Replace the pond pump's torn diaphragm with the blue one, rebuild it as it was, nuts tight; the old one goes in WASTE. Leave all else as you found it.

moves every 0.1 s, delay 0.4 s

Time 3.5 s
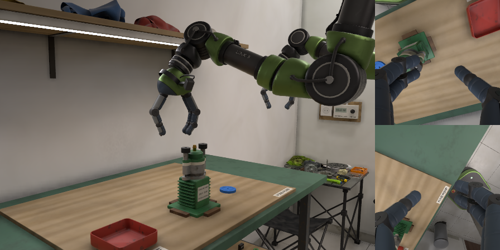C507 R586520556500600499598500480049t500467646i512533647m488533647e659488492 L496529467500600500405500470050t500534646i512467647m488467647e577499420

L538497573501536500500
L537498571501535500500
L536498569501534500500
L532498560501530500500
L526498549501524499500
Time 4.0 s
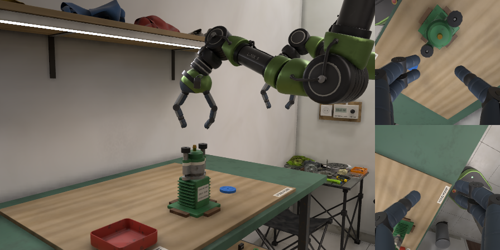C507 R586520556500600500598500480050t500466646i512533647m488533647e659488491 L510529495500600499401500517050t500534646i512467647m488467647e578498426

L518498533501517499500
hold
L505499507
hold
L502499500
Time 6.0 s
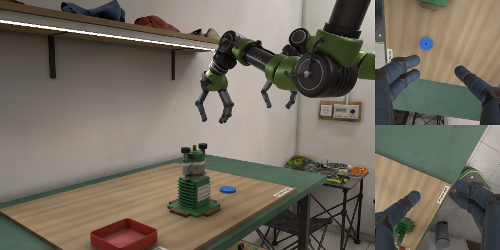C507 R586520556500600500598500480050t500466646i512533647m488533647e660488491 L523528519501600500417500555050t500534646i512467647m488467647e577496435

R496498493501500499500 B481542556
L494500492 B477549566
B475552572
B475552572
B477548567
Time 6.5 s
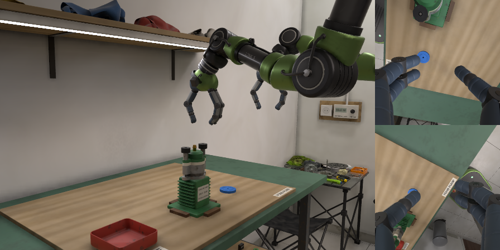C507 R565520540499600499600501490050t500466646i512533647m488533647e644488482 L506528497500600500411500546050t500534646i512467647m488467647e568496418

B481541558
B485531545
B491520529
R502500504
hold
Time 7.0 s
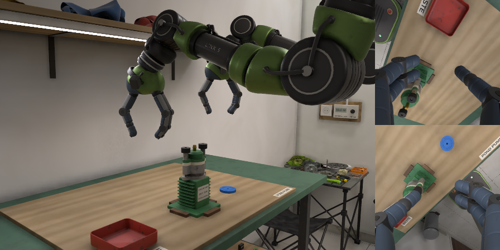C507 R520519490501600500599499515050t500466646i512533647m488533647e612488456 L473528434501600501403501524050t500534646i512467647m488467647e554496376

hold
hold
hold
hold
hold
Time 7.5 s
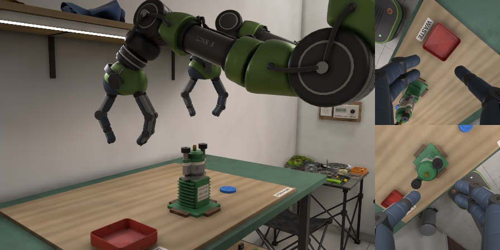C507 R514520482500600500598500519050t500466646i512533647m488533647e606488450 L470528423500600500402500519050t500534646i512467647m488467647e552495367

hold
hold
hold
hold
hold
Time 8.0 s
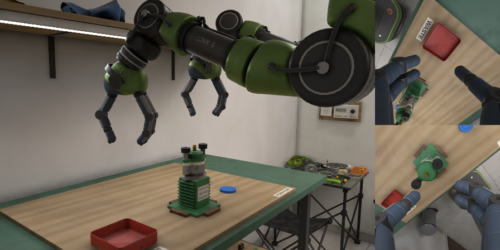C507 R513519480500600500598500520050t500466646i512533647m488533647e606488450 L469528422500600500402500519050t500534646i512467647m488467647e552496366

hold
hold
R501497499 L501497499
R501492500e498492501 L501492500e498492501
R501487500e498487501 L501487500e498487501
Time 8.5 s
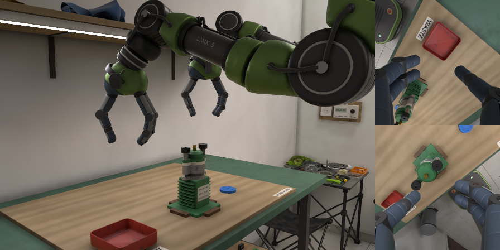C507 R513519481500600500598500520050t500466646i512533647m488533647e606488450 L470528422500600500402500519050t500534646i512467647m488467647e552495367

R501487500e499485501 L501486500e499486501
hold
R502496499
hold
L501499500
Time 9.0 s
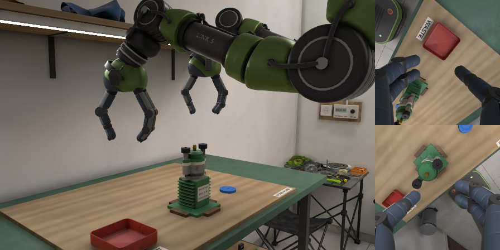C507 R513517481500600500598500520050t500466646i512533647m488533647e606486450 L469525422500600500402500519050t500534646i512467647m488467647e552493367

hold
hold
hold
R500506506t500505500i500495500m500495500
R499514511
R498526516t500505500i500495500m500495500
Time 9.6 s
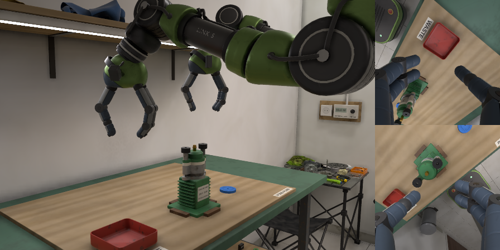C507 R513516481500600500598500520050t500466646i512533647m488533647e606485450 L469525422500600500402500519050t500534646i512467647m488467647e552492367

R498536516t500505499i500496499m500496499
R499544512t500516495i500488497m500488497
R500547507t500505499i500496499m500496499
R501546503t500497501i500501501m500501501
R502542500
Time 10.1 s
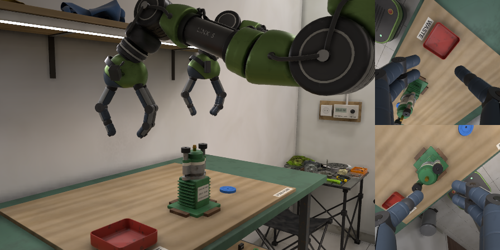C507 R512522485500600500598500520039t500472645i512528647m488528647e606484451 L469525422500600500402500519050t500534646i512467647m488467647e552492367

R502533500
R501524499
R501514500
hold
hold
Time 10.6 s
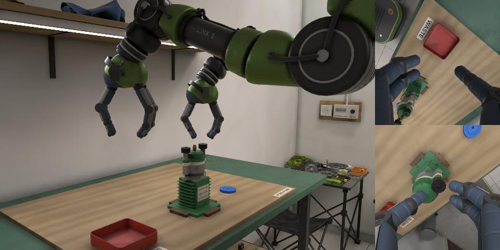C507 R512539486501600500598499520034t500474645i512525647m488525647e607485451 L469524422500600500402500519050t500534646i512467647m488467647e552492367

hold
hold
R501500499500499500500t500504500i500496500m500496500
R501500500t500511500i500488500m500488500
Rt500511500i500488500m500488500
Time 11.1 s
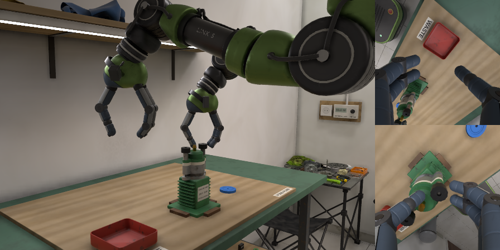C507 R512543487500600500598500519035t500473645i512525647m488525647e607485451 L469525422500600500402500519050t500534646i512467647m488467647e552492367

R501499500500499501500t500504499i500496499m500496499
Rt500516492i500487494m500488494
R501499500500498501500t500530482i500475487m500477488
Rt500539472i500466481m500469482
R501498500500497500500i500466481
R501497500500489500500t500538473i500464480m500469483
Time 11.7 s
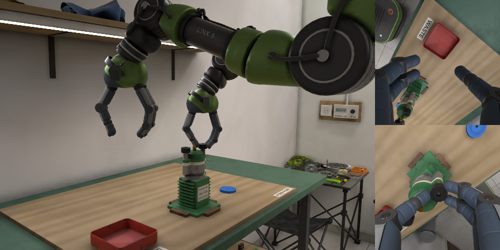C507 R512543487500600500598500521017t500483644i512518646m488516646e607485451 L469524422500600500402500519050t500534646i512467647m488467647e552492367

R501497500500478500500t500537474
R501497500500468501500t500534478i500467483m500472486
R501497499500462501500t500529483i500471486m500477489
R501497500500460501500t500532480i500468484m500475487
R501497500500458501500t500536476i500465481m500472485
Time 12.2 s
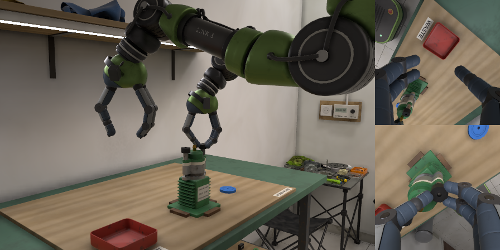C507 R512543486501600500595499530013t500485643i512517646m488514645e606484452 L469525422500600500402500519050t500534646i512467647m488467647e552492367

R501497500500458500500t500537474i500463479m500471484
R501497499500459500500
R501497499500470500500
R501497499500481500500
hold
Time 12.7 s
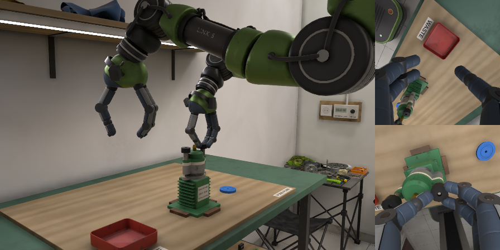C507 R512543486500600501569499572012t500486643i512517646m488513645e600479457 L469524422500600500402500519050t500534646i512467647m488467647e552492367

hold
hold
hold
R500497499500489500500
R501498499501476500500
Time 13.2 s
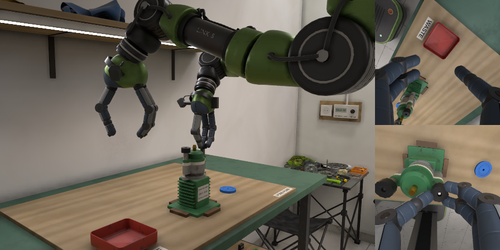C507 R513543486501600501548498588012t500486642i512517646m488513645e596476459 L469525422500600500402500519050t500534646i512467647m488467647e552492367

R501498499503457500500
R501498499504441500500
R501498499504430500500t500536475m500470483
R501498499504425500500
R501498499502423500500
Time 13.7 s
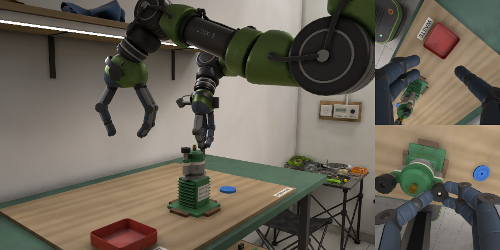C507 R513543486501600503530497595012t500486642i512517646m488513645e593473461 L470524422500600500402500519050t500534646i512467647m488467647e552492367

R502498499501423500500
R502498499500422500500t500535477i500463478
R501498498500422500500
R501498498500422499500
R500497498500422499500
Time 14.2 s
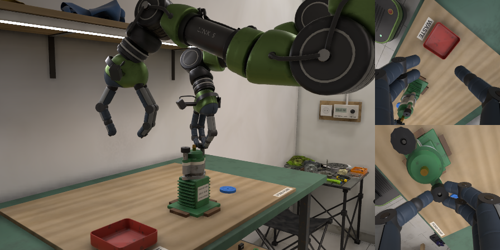C507 R513543487495600507441492581012t500486642i512517646m488513645e580458463 L470524422500600500402500519050t500534646i512467647m488467647e552492367

R500498499501422498500
R500498499501421498500
R501498498502421497500
R501498498504422496500
R501498497505422496500
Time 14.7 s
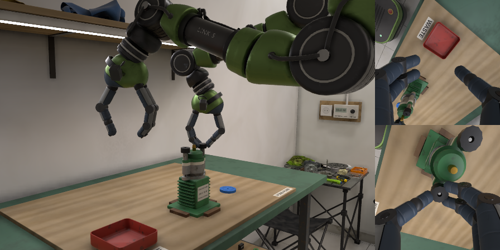C507 R513543487492600499401492493012t500486642i512517646m488513645e577457458 L470524423500600500402500519050t500534646i512467647m488467647e552492367

R502498497506422497500
R502498497506422498500
R502498498505422500500
R502498498503422500500
R502498498502423501500
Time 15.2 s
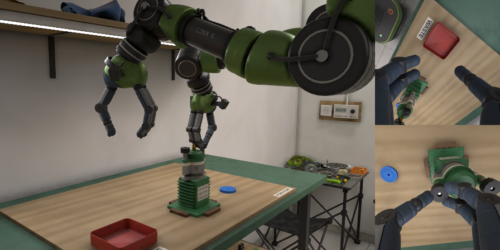C507 R512543487498600496453496412012t500486642i512517646m488513645e587472449 L469525423500600500402500519050t500534646i512467647m488467647e552492367

R501497499502433501500
R501497500502446502500
R501497500502465502500
hold
hold
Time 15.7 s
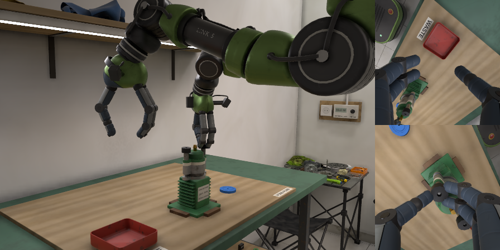C507 R512543487502600498548498413012t500486642i512517646m488513645e603484445 L469525422500600500402500519050t500534646i512467647m488467647e552492367

hold
hold
hold
R502499500500500500500
hold
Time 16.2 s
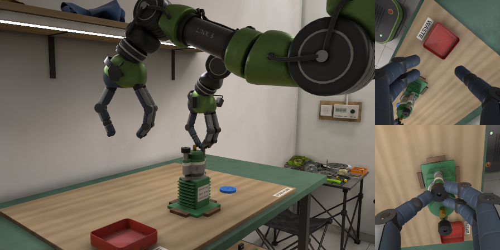C507 R512543487501600500572499431012t500486642i512517646m488513645e606486445 L469525422500600500402500519050t500534646i512467647m488467647e552492367

hold
Rt500536477i500463477
Rt500531481i500467481m500474486
R503498500501500501500t500514494i500485494m500489495
R503497501t500499500i500500501m500501500
R503495501501509501500t500498500i500502500m500502500
R503492501501521501500t500498500i500503500m500503500
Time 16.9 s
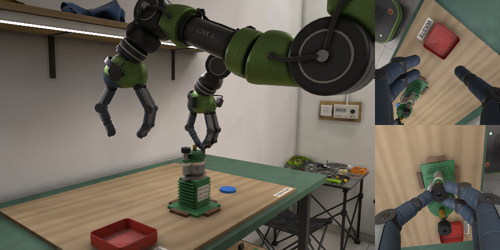C507 R512543487501600499572499431012t500485643i512517646m488513645e606485446 L469525422500600500402500519050t500534646i512467647m488467647e552492367

R503489501501540500500t500497500i500503500m500503500
R503487500500556500500i500503500
R502489500500568500500i500503500m500504500
R501492500501575500500t500497501m500505501
R501495501500577500500t500496502i500502500m500505501
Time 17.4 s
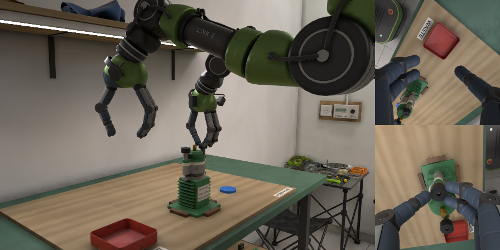C507 R512541487500600500560500420020t500482643i512520646m488517645e605485445 L469524422500600500402500519050t500534646i512467647m488467647e552492367

R501497501499578500500t500496502m500504501
R502498501499578501500t500497501
R503498501498578501500i500501500m500502500
R504500500499578501500
R504503500499578501500t500499500m500501500
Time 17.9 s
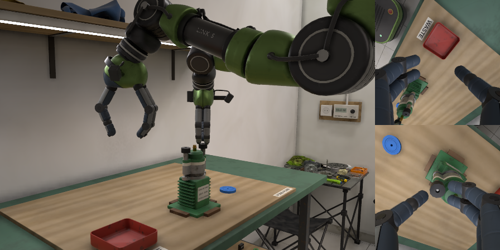C507 R513539487499600498471498404029t500477645i512524646m488522646e591476447 L469525422500600500402500519050t500534646i512467647m488467647e552492367

R504503499500578500500
R504502499500578500500
R505499499500579500500
R505498498500579499500
R505496498499579499500
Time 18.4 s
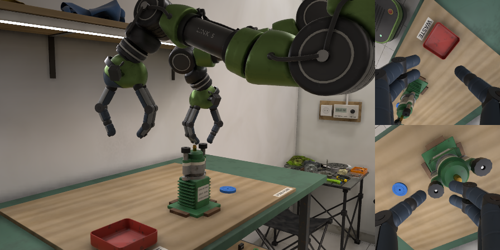C507 R512541487494600498404494474033t500475645i512524646m488524646e577459455 L469525422500600500402500519050t500534646i512467647m488467647e552492367

R504494498499578500500
R504493498498578500500
R504493498497578500500
R503494498496578500500
R502496499495578500500
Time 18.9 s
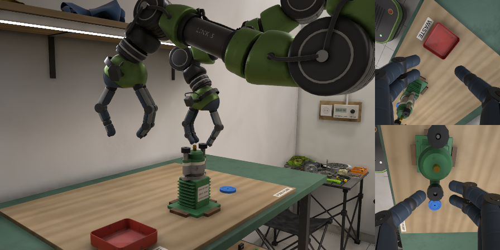C507 R512541487496600505428494570033t500474645i512524646m488524646e576453463 L469525422500600500402500519050t500534646i512467647m488467647e552492367

R502497498495578500500
R502498499495578501500
R502502499497578502500
R502507499498577502500
R501509499499569502500
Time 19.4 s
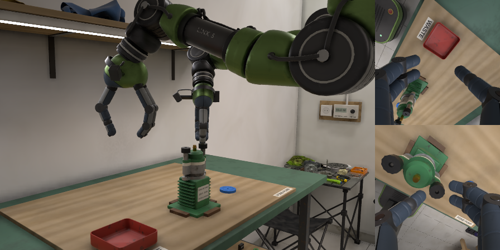C507 R512539487500600503522497598033t500474645i512524646m488524646e592471461 L469524422500600500402500519050t500534646i512467647m488467647e552492367

R500510498499557502500
R499507499500539502500
R500504499
hold
hold
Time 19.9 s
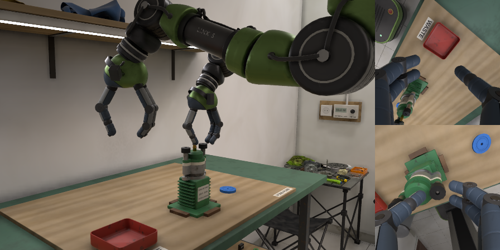C507 R512541487501600500592499538033t500474645i512524646m488524646e605483453 L470524422500600500402500519050t500534646i512467647m488467647e552492367

hold
hold
hold
hold
Rt500506500i500494500m500494500
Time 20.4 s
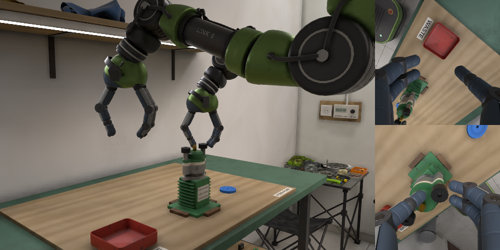C507 R512543487500600500598500520033t500474645i512524646m488524646e607485451 L469524422500600500402500519050t500534646i512467647m488467647e552492367

R502500499t500504499i500497499m500497499
Rt500519493i500485495m500486495
R502500499500498500500t500504500i500496500m500496500
R501499499500488500500t500498502m500502502
R502499499500476500500t500511496i500492498m500492498
R502500499500458499500t500529483i500478490m500477490
R502499499500442499500t500533479i500474487m500474487
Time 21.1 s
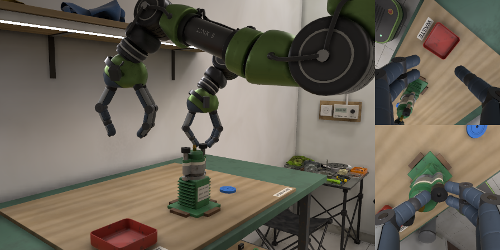C507 R512543486500600500598500521017t500483643i512517645m488517645e607485451 L469525422500600500402500519050t500534646i512467647m488467647e552492367

R502499499501430499500m500478489
R502498499501424499500t500533478i500472485m500475487
R502498499502422499500t500536475i500469483m500471485
R502498500503422499500
R503498500503421500500
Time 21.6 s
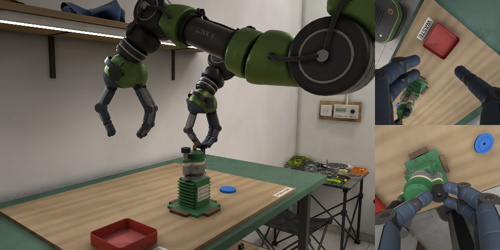C507 R512543486501600502574498567013t500485642i512516645m488515645e601480456 L469525422500600500402500519050t500534646i512467647m488467647e552492367

R503498500503421500500
R503498501502421500500
R502498500501421500500
R502498501500421499500
R502498500500421499500
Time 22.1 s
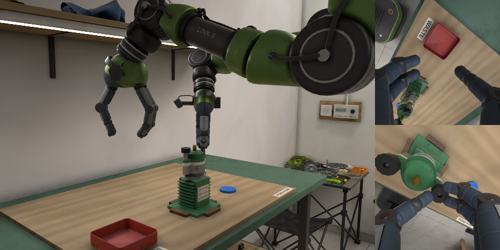C507 R513543486498600507482493598012t500486642i512516645m488515645e586466462 L470524422500600500402500519050t500534646i512467647m488467647e552492367

R502498500500421499500
R502498500500421499500
R501498500500421499500
R501498499501421498500
R500497498502421497500i500468482
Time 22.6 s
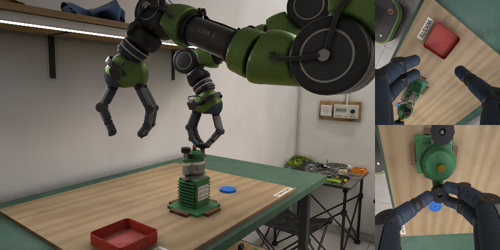C507 R513543487492600503407491536012t500486642i512516645m488515645e576454461 L470524423500600500402500519050t500534646i512467647m488467647e552492367

R500497498504421496500
R500497497505421496500
R501498498506421497500
R501498497506421498500
R501498498505420499500
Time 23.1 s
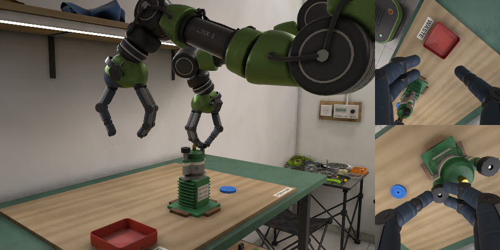C507 R513543488494600495421493439012t500486642i512516645m488515645e582466452 L469525423500600500402500519050t500534646i512467647m488467647e552492367

R501498498504420500500
R501498498503422501500
R501498499503432502500
R500498499502446502500
R500498499502465502500
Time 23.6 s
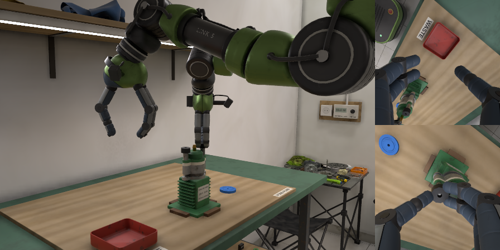C507 R513543487501600497511497401013t500486642i512516645m488515645e597480446 L469525422500600500402500519050t500534646i512467647m488467647e552492367

hold
hold
hold
hold
R502497499501499501500
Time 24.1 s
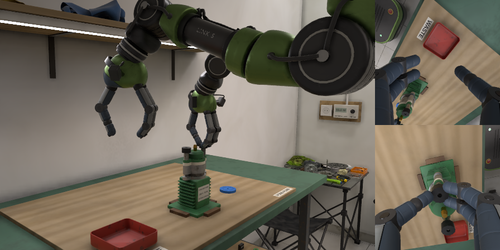C507 R512543487501600499570499429013t500486642i512516645m488515645e606486445 L469525422500600500402500519050t500534646i512467647m488467647e552492367

hold
hold
Rt500535477i500468481m500472486
R502499500500500500500
hold
hold
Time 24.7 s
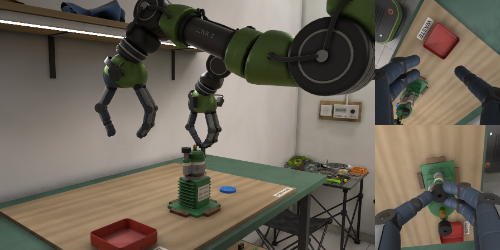C507 R512543487501600500573499431013t500486642i512516645m488515645e607486445 L469525422500600500402500519050t500534646i512467647m488467647e552492367

hold
R502498499501500501500t500531481i500472485m500476489
R502497499501501502500t500514494i500487495m500489496
R502494499501511502500t500499500i500501500m500501500
R502491499501524501500t500498500i500502500m500502500
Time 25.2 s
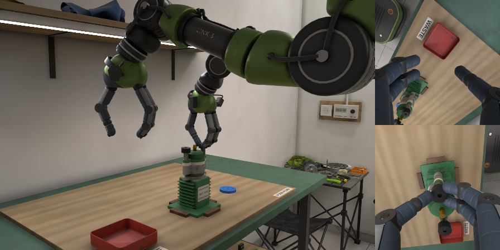C507 R512543487502600499573498431013t500485642i512515644m488515645e606485446 L469525422500600500402500519050t500534646i512467647m488467647e552492367

R502488499501544500500t500498499i500503500m500503500
R502486500500559500500t500499499i500503500m500503500
R502489500500570500500t500498500i500503500m500504500
R501492501501575500500t500496502i500504501m500505501
R501496501500578500500t500495502i500504501
R501497501499579500500t500495502m500503501
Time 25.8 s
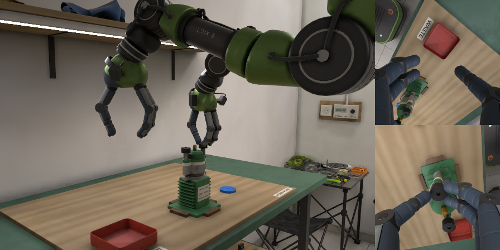C507 R513541487501600499552499415019t500482642i512518645m488517645e603484445 L470524422500600500402500519050t500534646i512467647m488467647e552492367

R502498501499579501500i500502501m500502501
R503498501498578501500t500498501i500502501m500502501
R504501500499578501500
R504503500499578501500
R504503499500578500500
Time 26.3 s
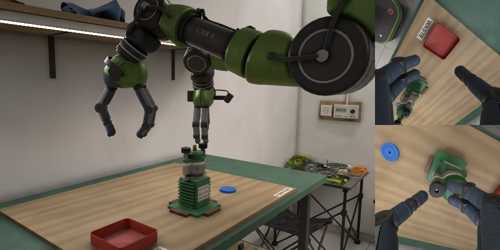C507 R513539487499600497458497409029t500476644i512523646m488523646e587472449 L469525422500600500402500519050t500534646i512467647m488467647e552492367

R504502499500578500500
R505499499500578499500
R505498498500578499500
R505496498499579499500
R504494498499579500500
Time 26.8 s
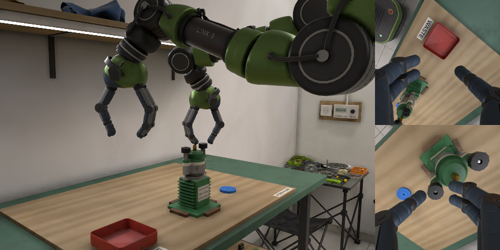C507 R512541487494600499401494489032t500475645i512524647m488524647e575454458 L469525422500600500402500519050t500534646i512467647m488467647e552492367

R504493498498578500500
R503493498497578500500
R502494498496578500500
R502496499495578500500
R502497499495578501500
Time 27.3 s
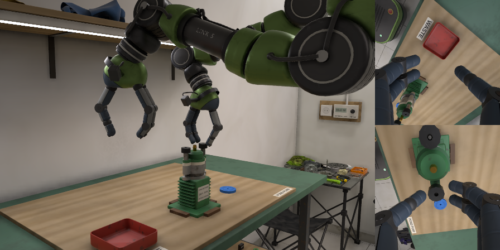C507 R512540487496600505439494579032t500475645i512524647m488524647e581460463 L469525422500600500402500519050t500534646i512467647m488467647e552492367

R502499499496578501500
R502503499497578502500
R501507498498576502500
R501510498499567502500
R500509499499554502500
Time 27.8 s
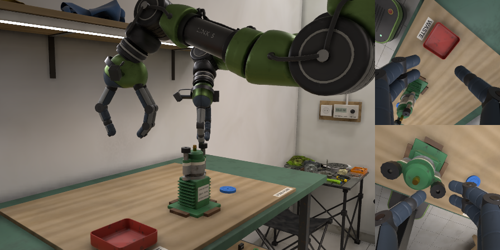C507 R512539487501600503536497593032t500475645i512524647m488524647e596475459 L469525422500600500402500519050t500534646i512467647m488467647e552492367

R500506499500535502500
R500503500
hold
hold
hold
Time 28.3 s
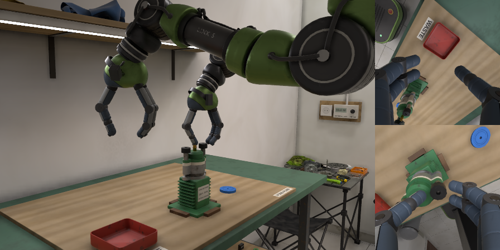C507 R512542487501600500595499531032t500475645i512524647m488524647e606484452 L470524422500600500402500519050t500534646i512467647m488467647e552492367

hold
Rt500504500i500496500m500495500
Rt500510500i500495500
Rt500504500i500495500m500494500
R502500500500498499500t500505500i500495500m500494500
R502500499500488499500t500499500i500495500m500495500
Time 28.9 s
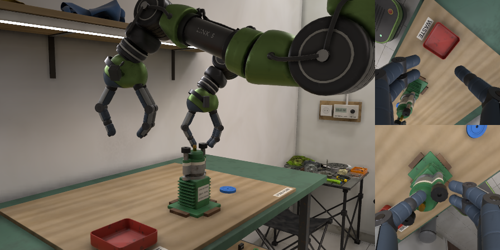C507 R512542487500600500598500520032t500475645i512524647m488524647e607485451 L469524422500600500402500519050t500534646i512467647m488467647e552492367

R502500499500476500500t500507498i500495498m500494498
R501500499500458500500t500521491i500485494m500485494
R501499499500442500500t500531482i500477489m500477489
R501499499500430499500t500529484m500479490
R501498499501425499500t500530483i500475488m500477489
